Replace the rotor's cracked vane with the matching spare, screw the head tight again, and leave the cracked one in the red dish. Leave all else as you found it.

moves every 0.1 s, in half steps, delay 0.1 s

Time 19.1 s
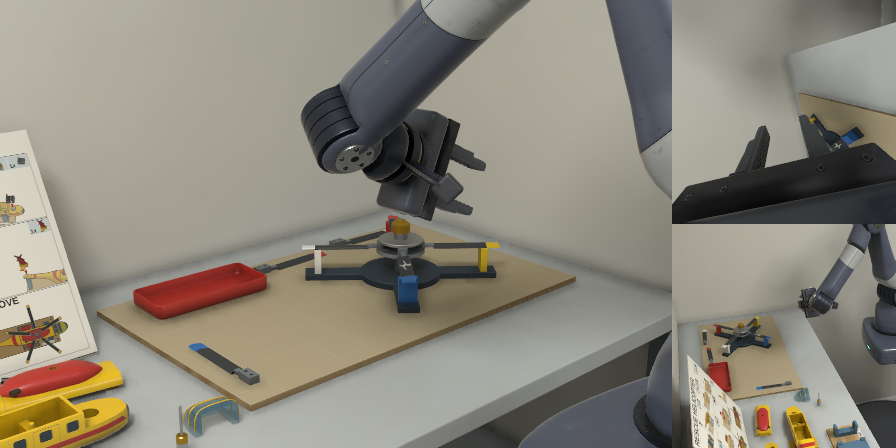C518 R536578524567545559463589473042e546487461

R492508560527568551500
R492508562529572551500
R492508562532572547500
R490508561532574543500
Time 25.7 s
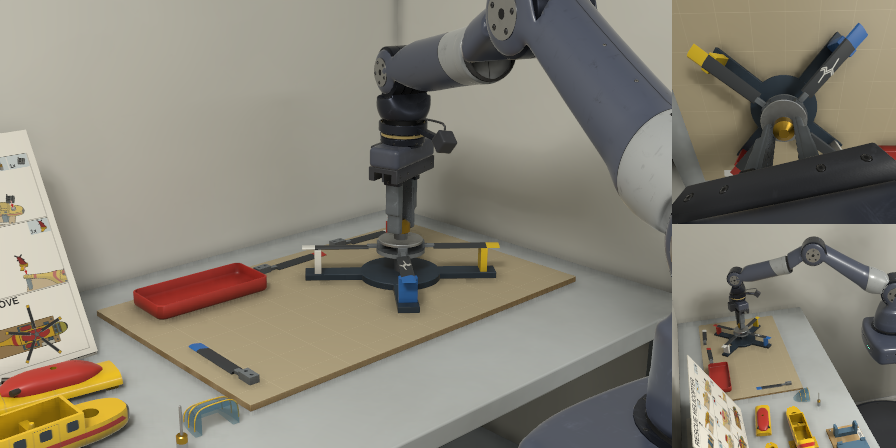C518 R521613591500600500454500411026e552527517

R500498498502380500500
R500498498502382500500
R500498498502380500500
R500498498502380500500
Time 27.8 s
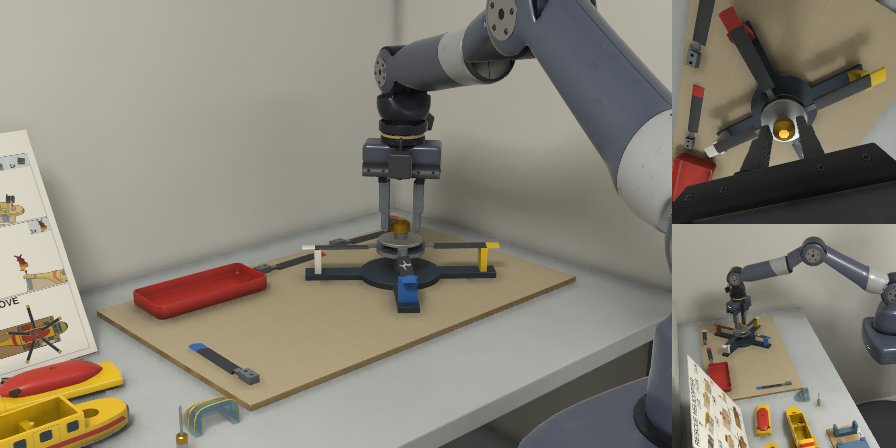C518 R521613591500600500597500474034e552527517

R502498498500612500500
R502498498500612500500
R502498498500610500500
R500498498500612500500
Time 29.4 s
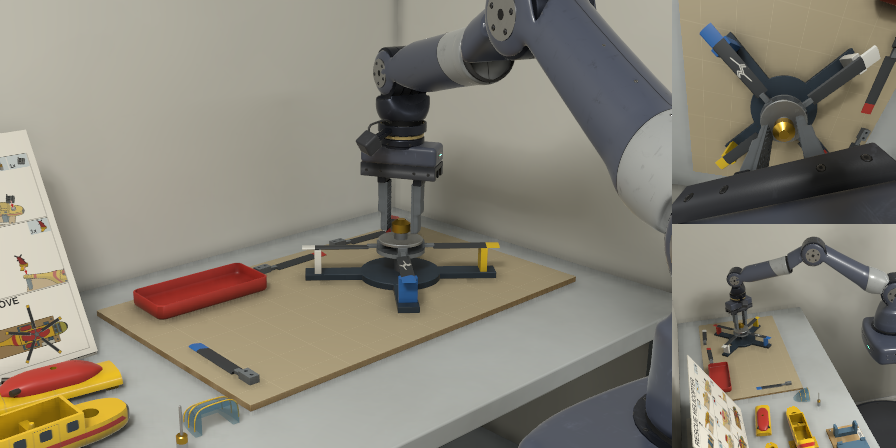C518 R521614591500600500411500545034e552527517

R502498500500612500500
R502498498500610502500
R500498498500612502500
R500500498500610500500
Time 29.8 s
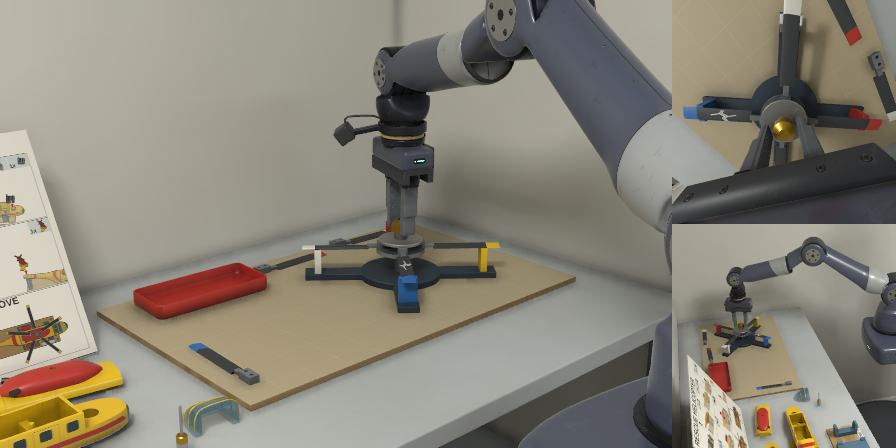C518 R521614591500600500474500597034e552527517

R500500498500612500500
R502498498500610500500
R502498498500612500500
R502498500500586500500
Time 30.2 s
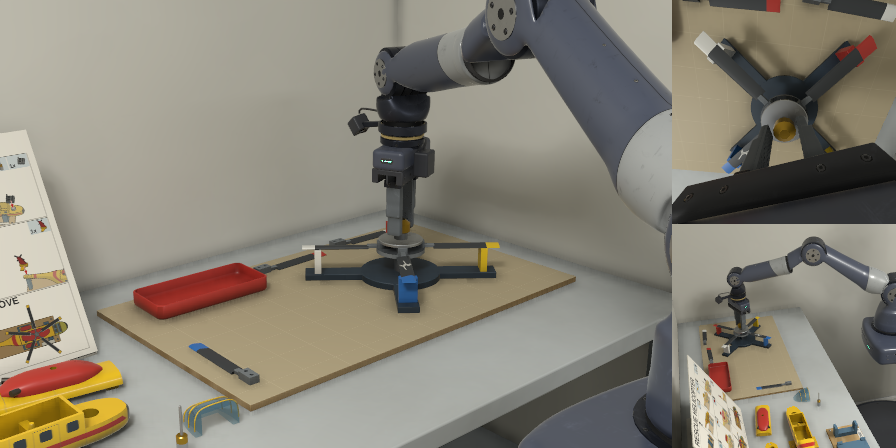C518 R521614591500600500554500584034e552527517

R500498500500544500500
hold
hold
R502498498500498500465
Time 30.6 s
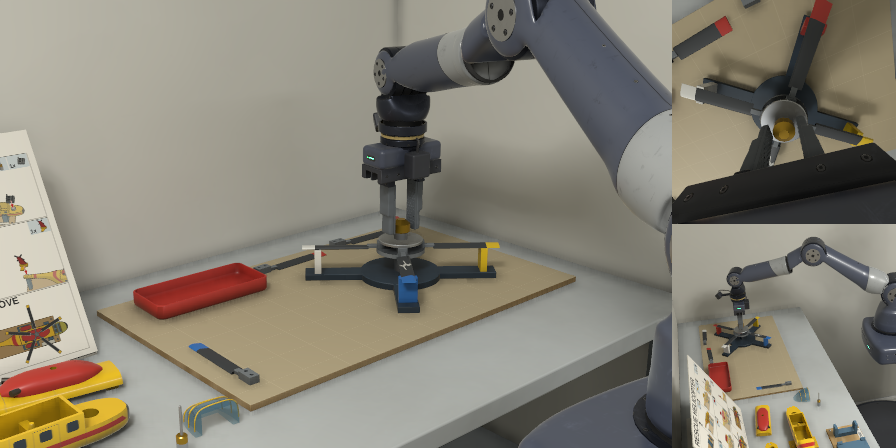C518 R521614591500600500582500557034e552528517

hold
hold
hold
hold
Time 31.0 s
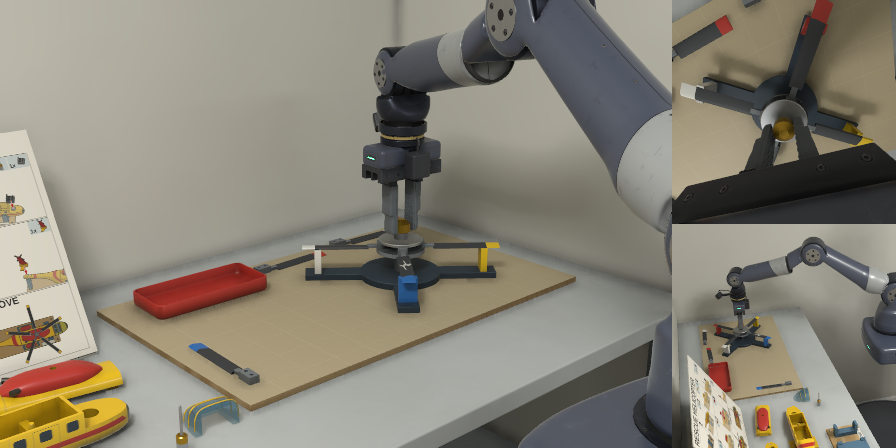C518 R521614591500600500582500557026e552528517

hold
R500498498502450500500
R500498498502400500500
R500498498500382500500
R500498498500382500500
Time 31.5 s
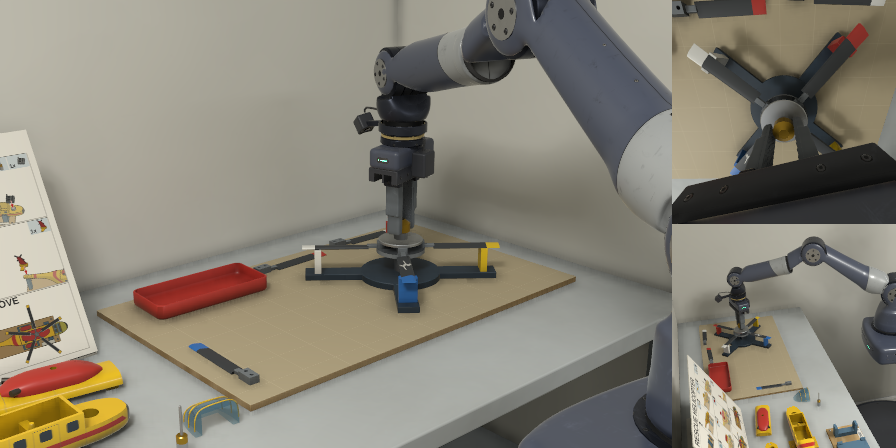C518 R521614591500600500546500589026e552527517

R500498498500380500500
R500498498502380500500
R500498498502382500500
R500498498502380500500
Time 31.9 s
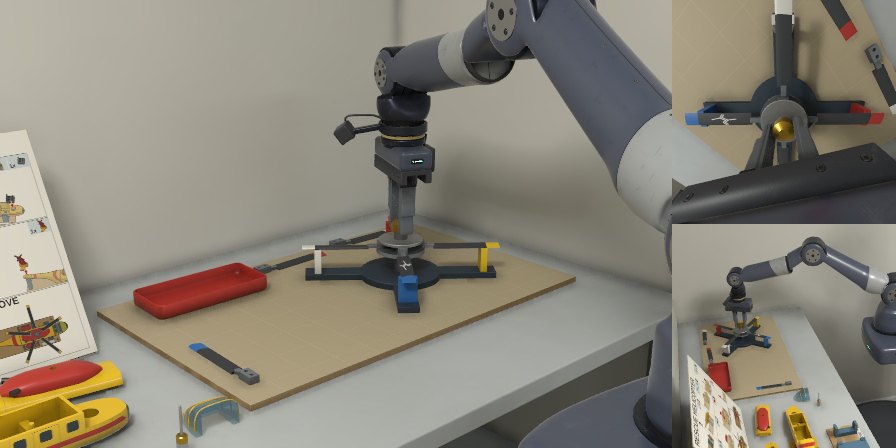C518 R521614591500600500459500591026e552528517

R500498498502382500500
R500498498502378500500
R500498498502382500500
R500498498502382500500
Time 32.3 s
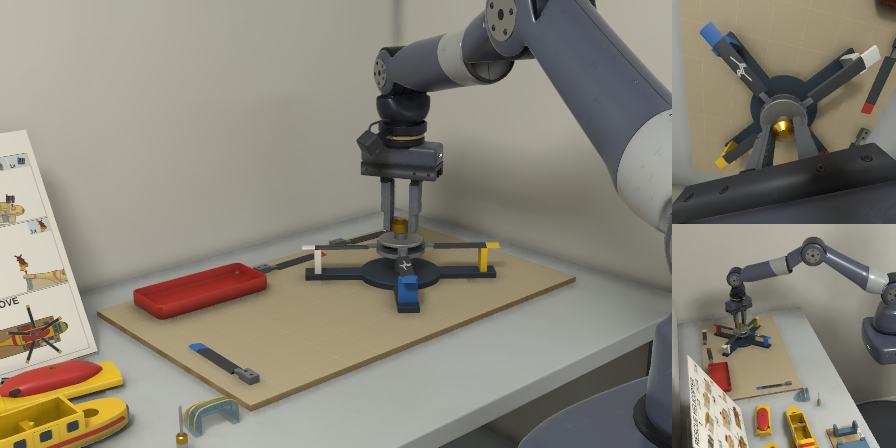C518 R521614591500600500403500525026e552528517

R500498498500382500500
R500498498500382500500
R500498498500382500500
R502498498500380500500
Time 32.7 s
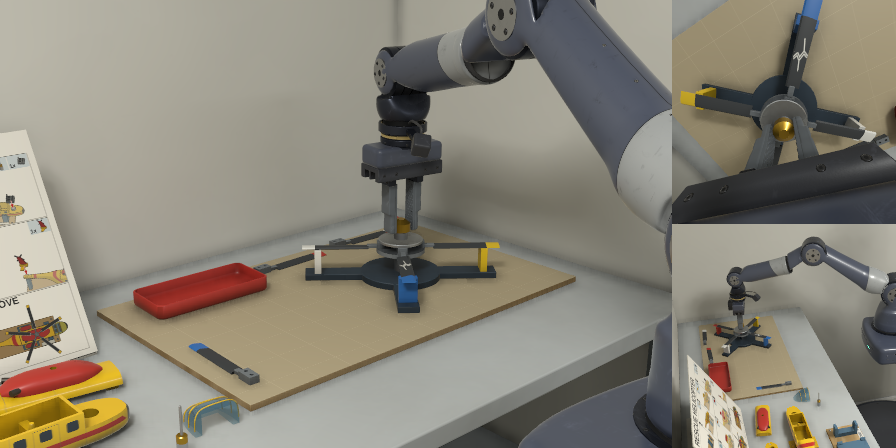C518 R521613591500600500420500440026e552528517

R502498498502380500500
R502498498502382500500
R500498498502380500500
R500498498502380498500
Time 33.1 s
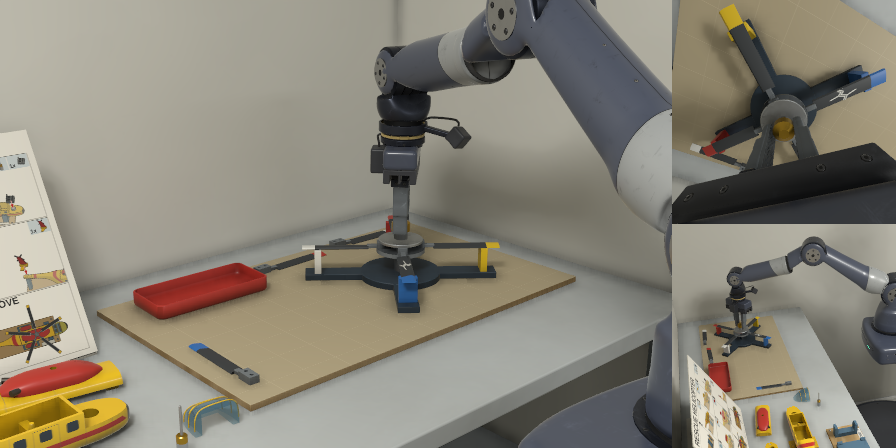C518 R521613591500600500497500400026e552527517

R500498498502380498500
R502498498502380500500
R502498498502378500500
R502498498502380500500
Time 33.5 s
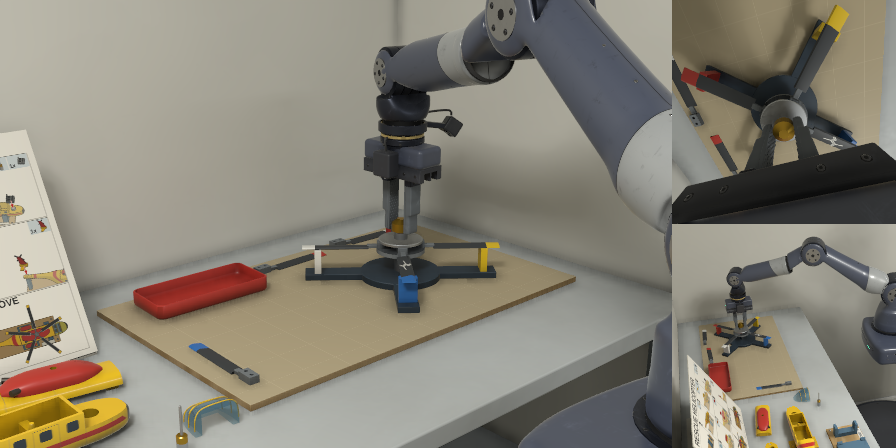C518 R521613591500600500577500436026e552528517

R500498498502382500500
R500498498502390500500
R500498498500430500500
R500498498500474500500
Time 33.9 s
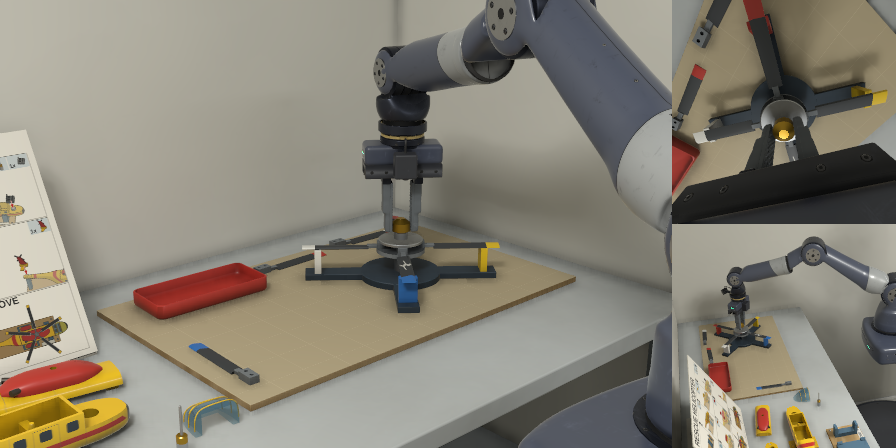C518 R521613591500600500599500513026e552527517

hold
hold
R502498498500500500510
R502498498500500500508
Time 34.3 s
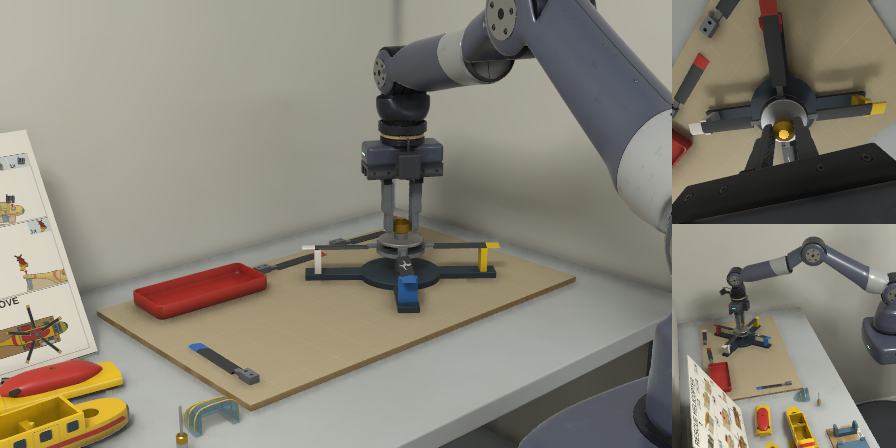C518 R521613591500600500598500518027e552527517

hold
hold
R500498500500508500500
R500498498500548500500
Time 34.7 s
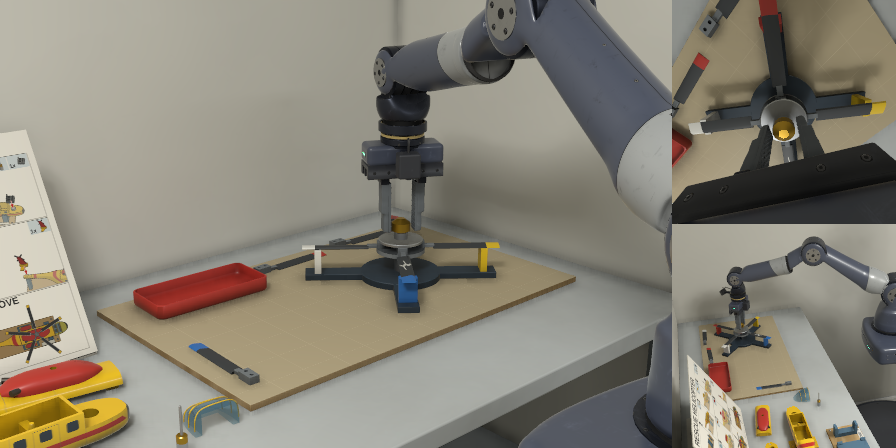C518 R521613591500600500599500517034e552527517

R500498498500588500500
R502498498500608502500
R502498500500612502500
R502498500500610500500
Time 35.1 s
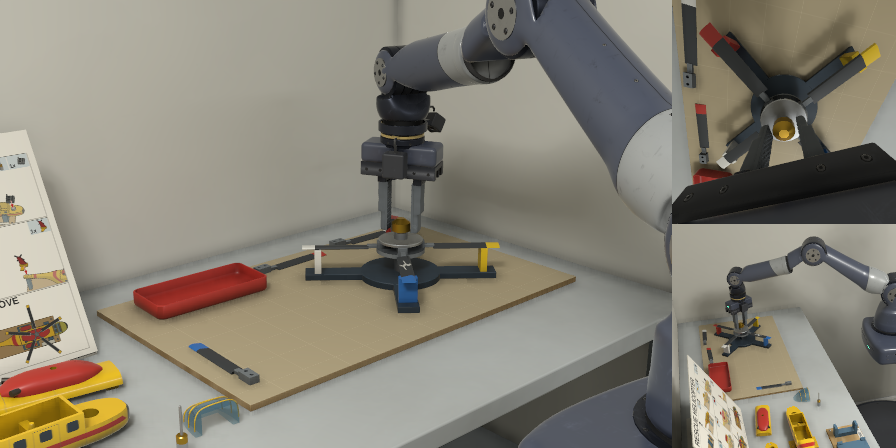C518 R521613591500600500589500454034e552527517

R500500498500610500500
R500500498500610500500
R502498498500610500500
R502498498498612500500
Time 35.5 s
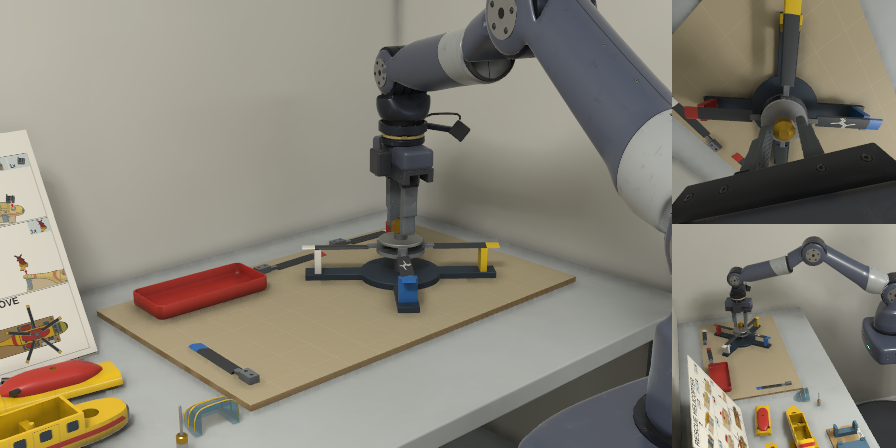C518 R521613591500600500526500403034e552527517

R500498498500612500500
R500498498500612500500
R500498498500612502500
R502498498500610502500
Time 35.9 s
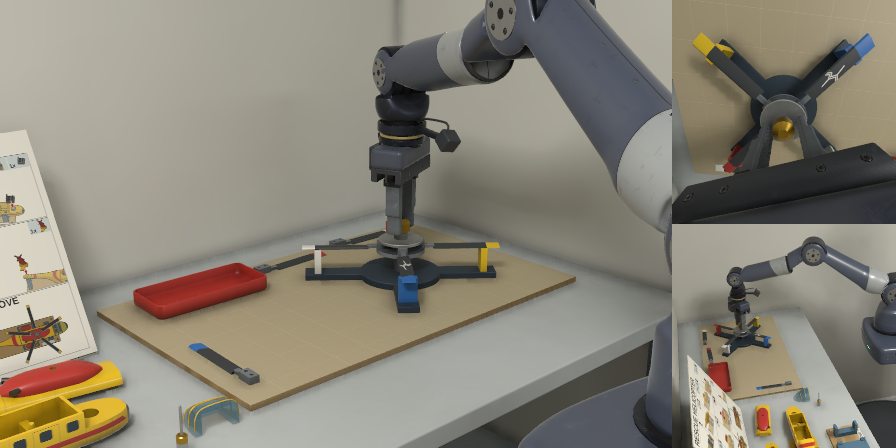C518 R521613591500600500445500416034e552527517

R502498498500610500500
R502498498500610500500
R500500498500610502500
R500498500500610502500
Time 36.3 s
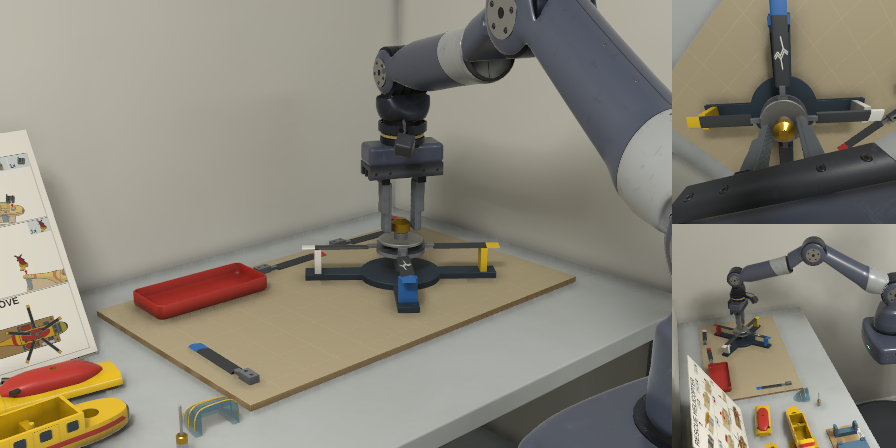C518 R521613591500600500401500484034e552527517

R502498498500612500500
R502498498498612500500
R500498498500610502500
R502500500500612500500
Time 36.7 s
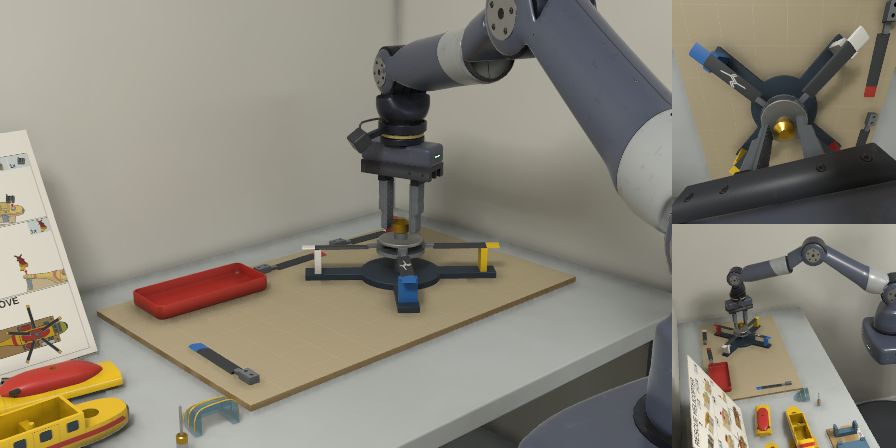C518 R521613591500600500422500563034e552527517

R502498500500610500500
R500498498500610500500
R500496498500610502500
R500498498500612502500
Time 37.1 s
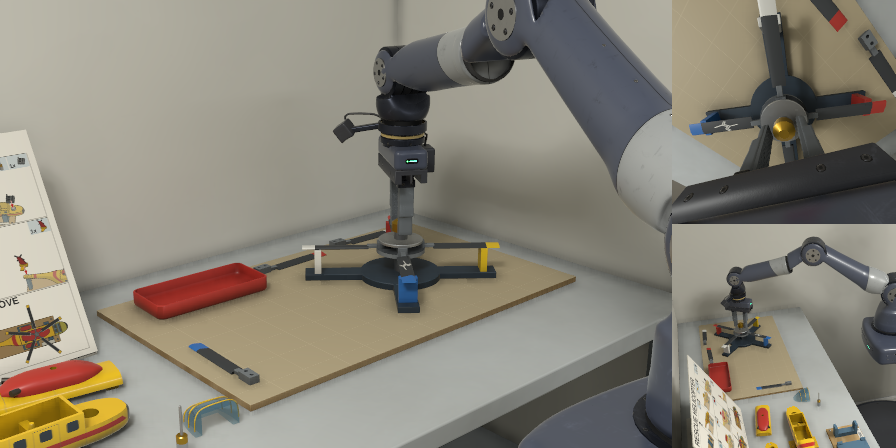C518 R521613591500600500495500600034e552528517

R502500500500610500500
R502498498500610500500
R500498498500604500500
R500498498500566500500
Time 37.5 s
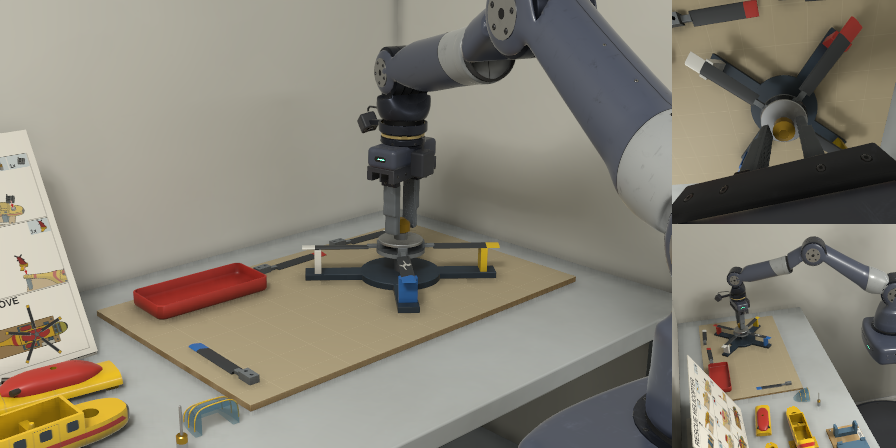C518 R521613591500600500570500572034e552527517

R500500498500522500500
hold
R502498498500500500465
hold
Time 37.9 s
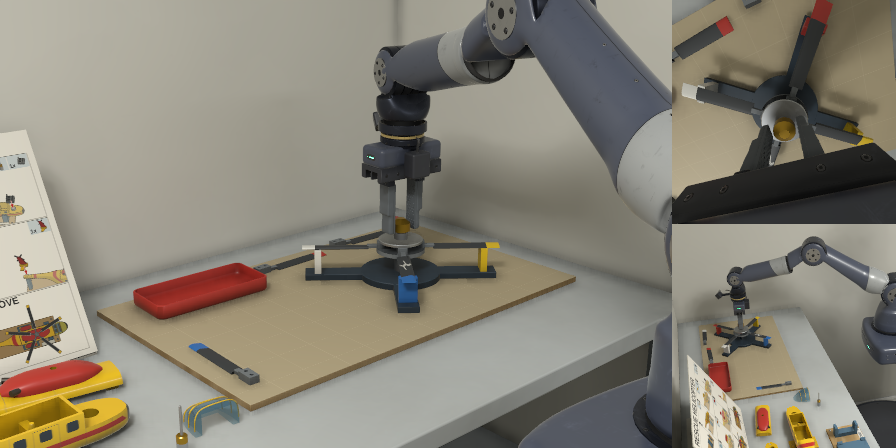C518 R521613591500600500582500557034e552527517

hold
hold
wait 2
R500498498500450500500
R500498498500400500500
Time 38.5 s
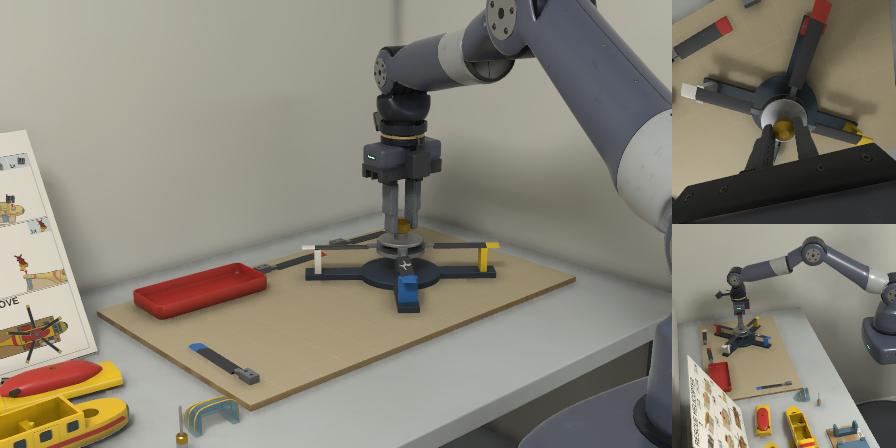C518 R521613591500600500582500557026e552527517

R500498498500380500500
R500498498502382500500
R500498498502382500500
R500498498502382500500
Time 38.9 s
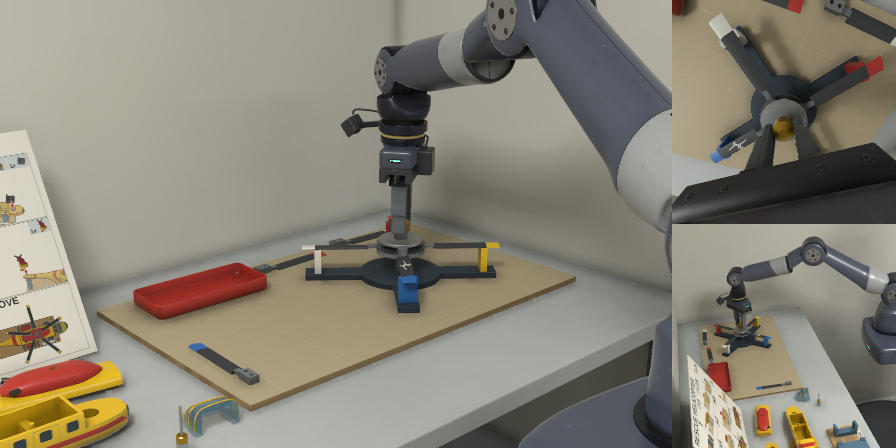C518 R521613591500600500515500599026e552527517

R500498498502382500500
R500498498502382500500
R500498498502382500500
R500498498502378500500
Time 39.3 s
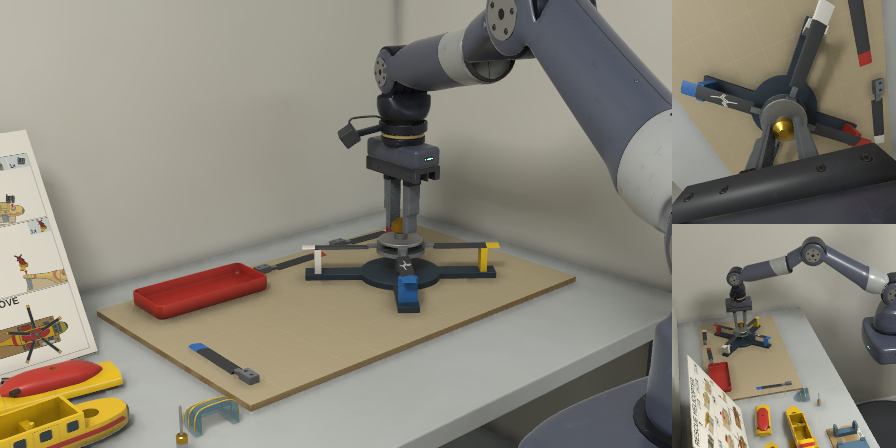C518 R521613591500600500432500574026e552527517

R500498498502380500500
R500498498502378500500
R500498498502380500500
R500498498500380500500
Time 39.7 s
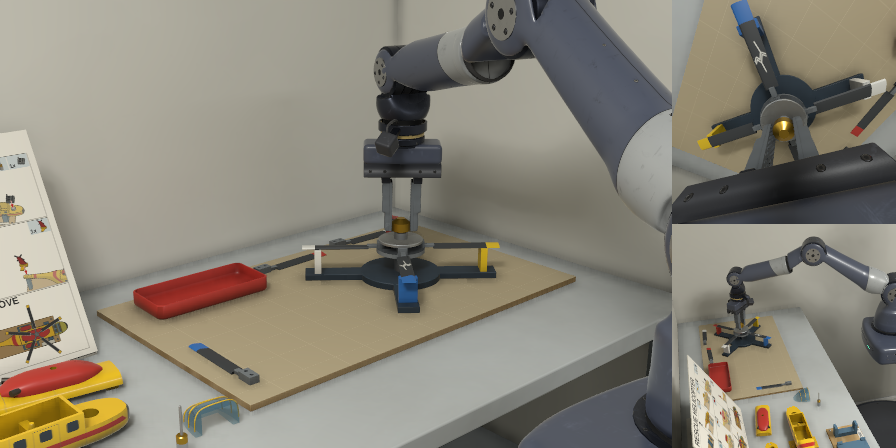C518 R521613591500600500400500493026e552527517

R500498498500380500500
R502498498500380500500
R502498498500380500500
R502498498502380500500
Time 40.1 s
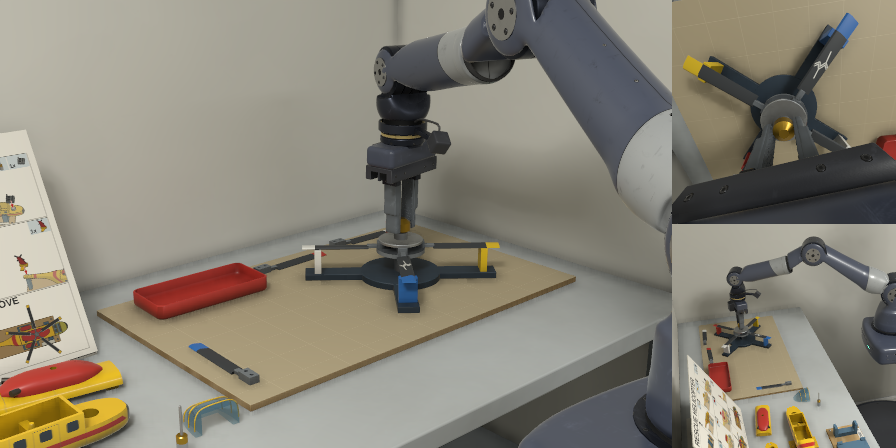C518 R521613591500600500444500417026e552527517

R502498498502380500500
R502498498502380498500
R502498498502378498500
R502498498502382500500
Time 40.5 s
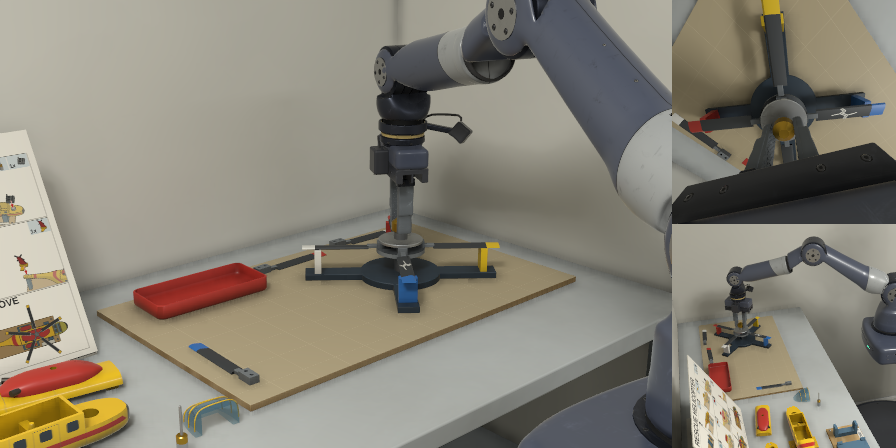C518 R521613591500600500531500405026e552527517

R502498498500380500500
R502498498502380500500
R502498498502380500500
R502498498500388500500
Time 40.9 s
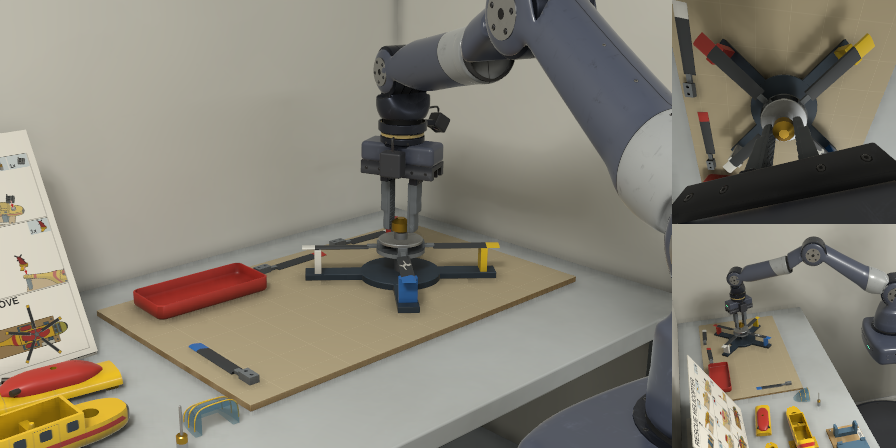C518 R521613591500600500593500464026e552527517

R500498498500432500500
hold
R500498498500496500500
hold
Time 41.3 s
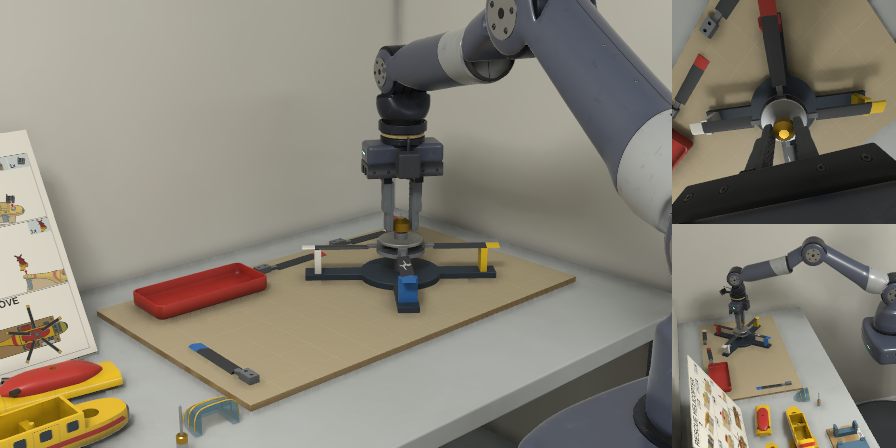C518 R521613591500600500599500517026e552527517

hold
R502498498500500500510
R502498498500500500508
hold
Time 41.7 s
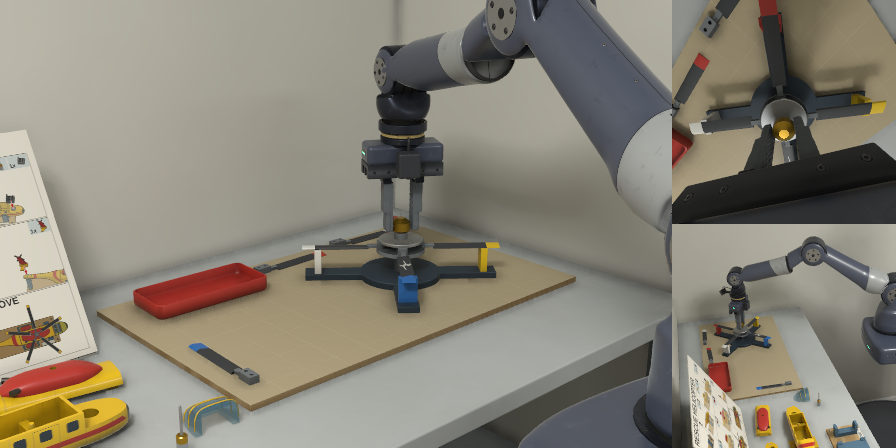C518 R521613591500600500598500517032e552527517

R500498500
R500498500500508500500
R500498498500546500500
R502498498500588500500
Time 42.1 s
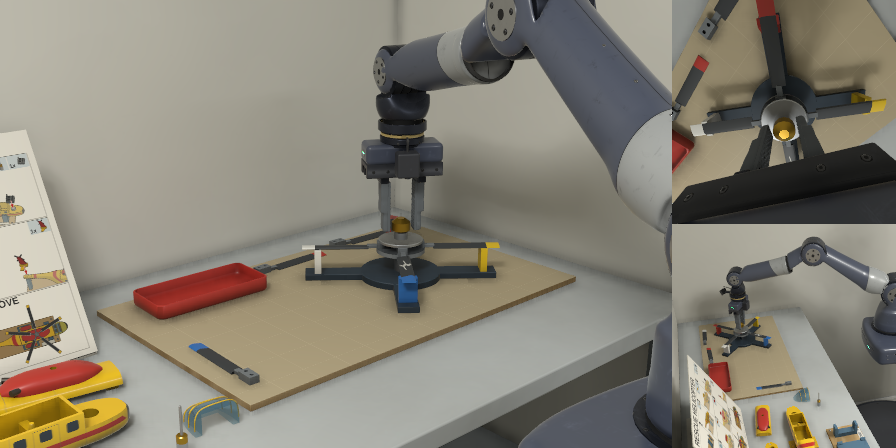C518 R521613591500600500599500510034e552528517

R502498498500606500500
R502498500500610500500
R500498500500610500500
R500498498500612500500
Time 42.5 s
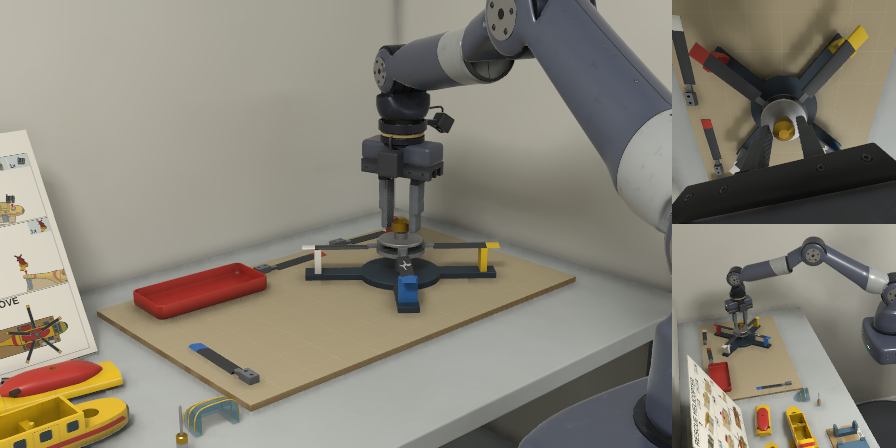C518 R521613591500600500577500436034e552527517

R500498498500610500500
R502498498500612500500
R502500498500612500500
R502498498500612500500
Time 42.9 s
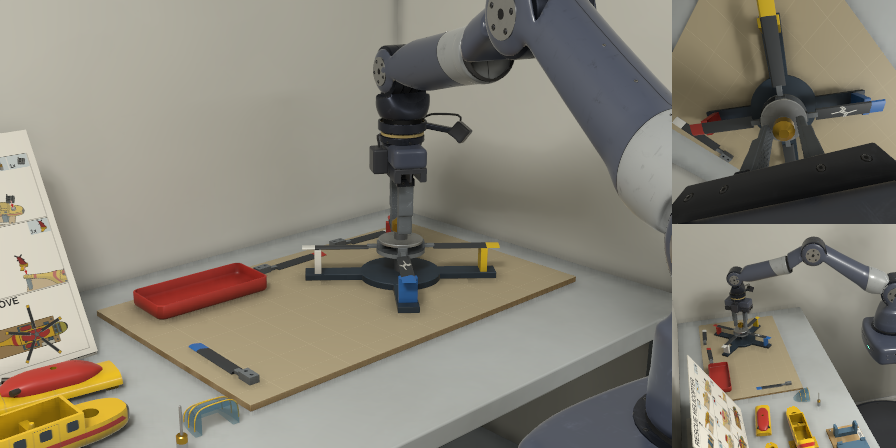C518 R521613591500600500506500400034e552527517

R500498498500612502500
R500498498500614502500
R502498498500612500500
R502498498500610500500
